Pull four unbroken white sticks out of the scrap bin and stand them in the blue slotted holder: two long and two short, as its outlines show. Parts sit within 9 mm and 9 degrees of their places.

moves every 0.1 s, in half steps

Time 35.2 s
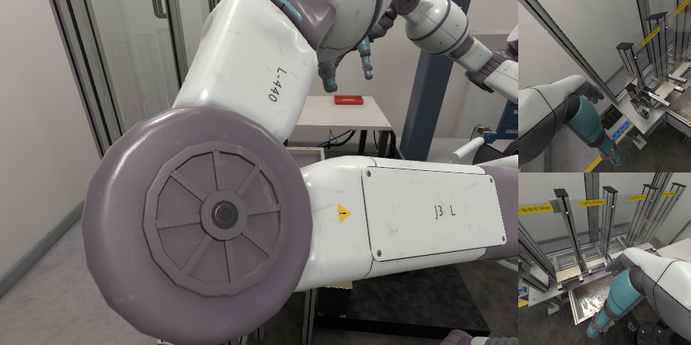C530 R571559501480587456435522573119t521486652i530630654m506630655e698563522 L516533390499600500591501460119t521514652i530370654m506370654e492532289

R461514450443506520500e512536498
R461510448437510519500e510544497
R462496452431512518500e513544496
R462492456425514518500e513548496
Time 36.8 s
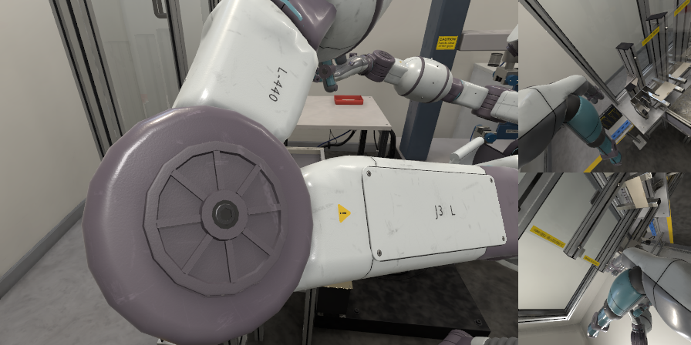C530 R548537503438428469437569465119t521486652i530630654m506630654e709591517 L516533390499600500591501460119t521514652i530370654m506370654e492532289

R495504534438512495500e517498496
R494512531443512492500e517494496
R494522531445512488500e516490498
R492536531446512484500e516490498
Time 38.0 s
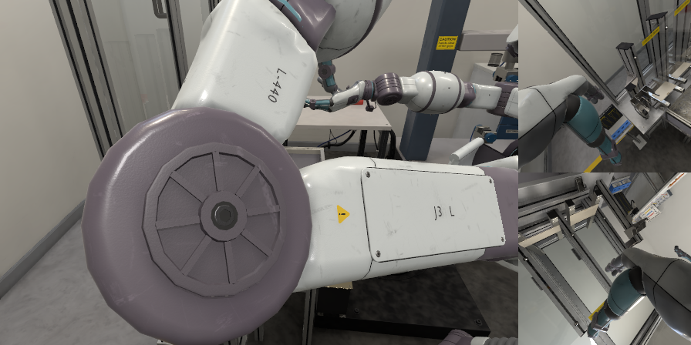C530 R547578520419484557441529425119t521486652i530630654m506630654e718587515 L516534390499600500591501460119t521514652i530370654m506370654e492532289

R532630501456510453500e517490496
R544634504458512452500e517484496
R554638506459512450500e519488495
R566636507461512448500e517490494
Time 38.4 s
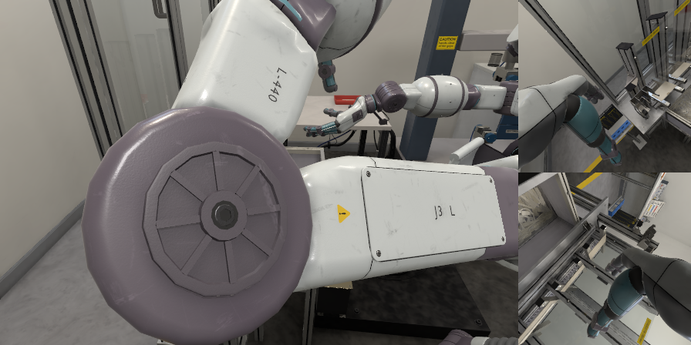C530 R557607521426527562444525421119t521486652i530630654m506630654e722585513 L516533390499600500591501460119t521514652i530370654m506370654e492532289

R578634507461510446500e517490494
R586628504463510444500
R593618501463508446500
R598608496463508448500
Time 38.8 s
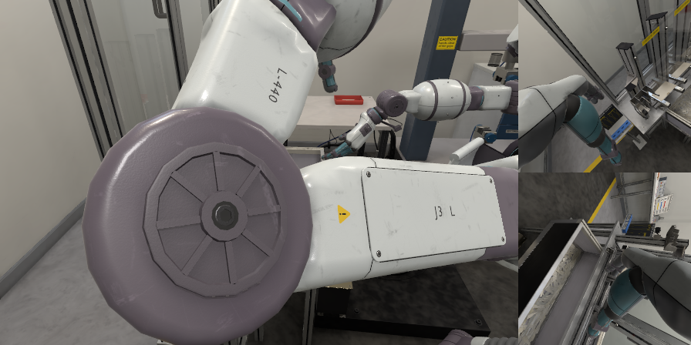C530 R575635521447566553448524418119t521486652i530630654m506630654e727584512 L516534390499600500591501460119t521514652i530370654m506370654e492532289

R600594492464506453500
R597580486466504455500
R596566481465502459500e515494494
R588552478467500463500e513490496
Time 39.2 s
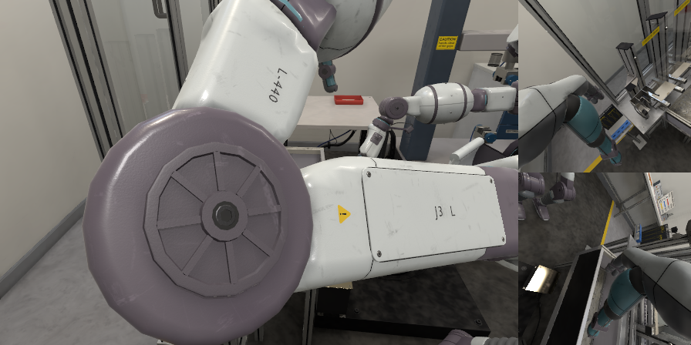C530 R596651516470589535453518414119t521486652i530630654m506630654e731583510 L516534390499600500591501460119t521514652i530370654m506370654e492532289

R582540477471500466500e513492496
R574532476472498470500e508494497
R568524477473498474500
R560516478475498478500
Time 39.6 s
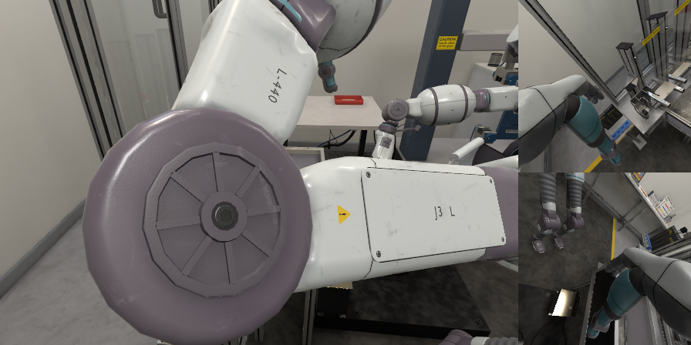C530 R612657510487598517457510410119t521486652i530630654m506630654e734582509 L516534390499600500591501460119t521514652i530370654m506370654e492532289

R551512481478498481500
R543508484480498483500
R534504487484498486500
R528502490487498490500
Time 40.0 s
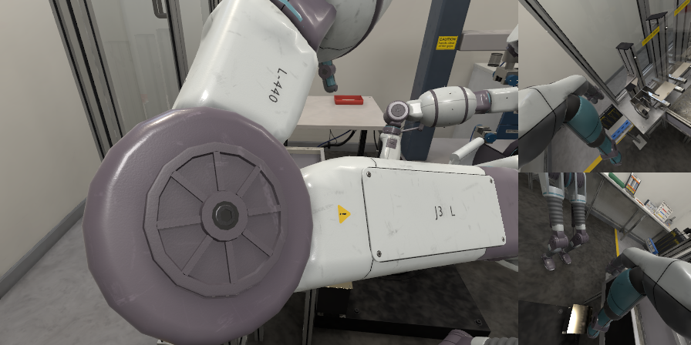C530 R621659506497600504459502409119t521486652i530630654m506630654e736582508 L516534390499600500591501460119t521514652i530370654m506370654e492532289

R521502493491498493500
R515502494495500495500
R507500497496500497500
hold
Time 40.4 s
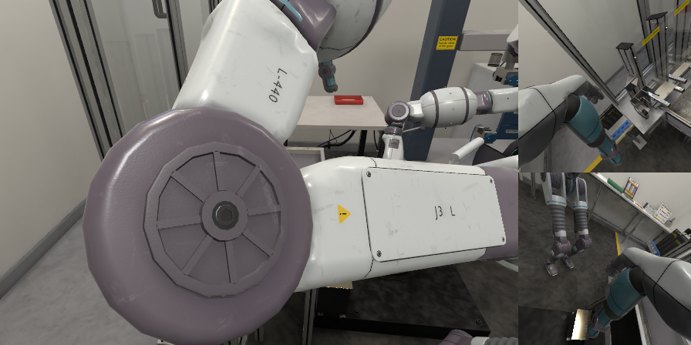C530 R624659505500600500460500408119t521486652i530630654m506630654e737582507 L516534390499600500591501460119t521514652i530370654m506370654e492532289

hold
hold
B501499502
B504495508
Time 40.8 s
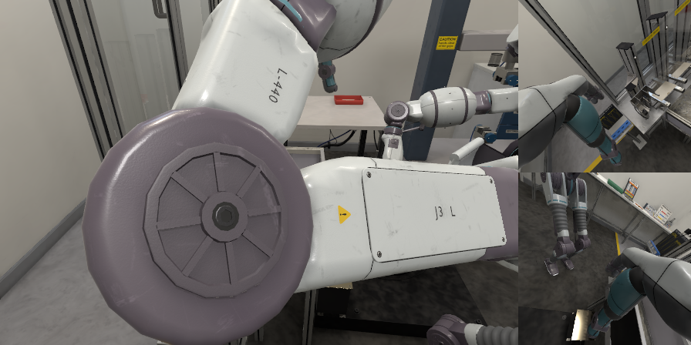C530 R623659505500600500460500408119t521486652i530630654m506630654e736583508 L516534390499600500592501460119t521514652i530370654m506370654e492532289

B509489517
B515482527
B520476536
B525472544
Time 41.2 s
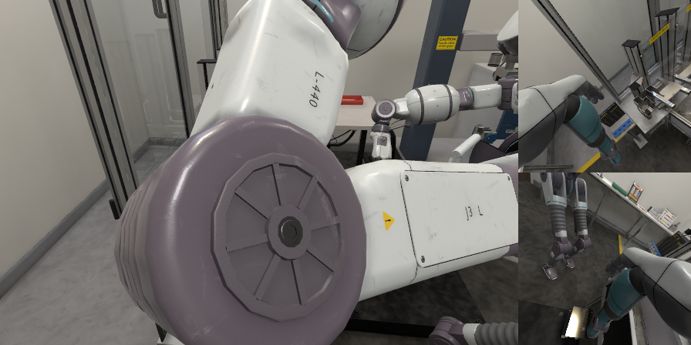C530 R613659512500600500468500405119t521486652i530630654m506630654e727582521 L516534389499600500595501467119t521514652i530370654m506370654e498532286

B528468551
B531466555
B532464558
B532464559
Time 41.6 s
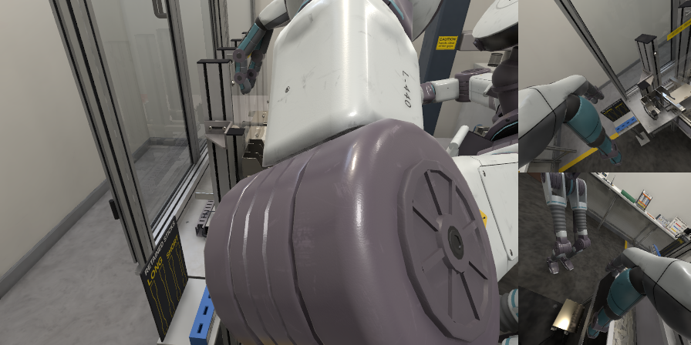C530 R592659523500600500483500402119t521486652i530630654m506630654e705583549 L515534386499600500598501482119t521514652i530370654m506370654e513532283

B532464558
B530466554
B528469549
B524473543
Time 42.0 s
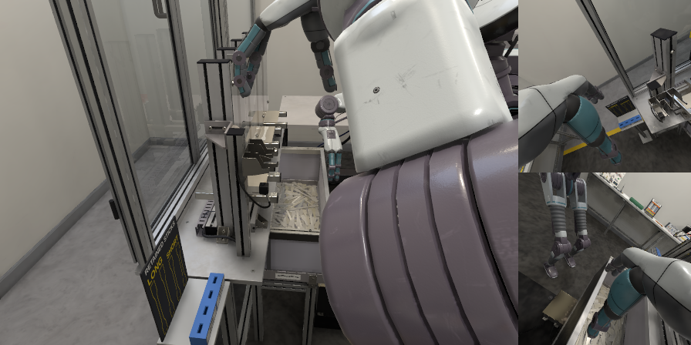C530 R570659531500600500498500400119t521486652i530630654m506630654e677583573 L515534384499600500600501497119t521514652i530370654m506370654e529532281

B519478536
B514483527
B509489517
hold
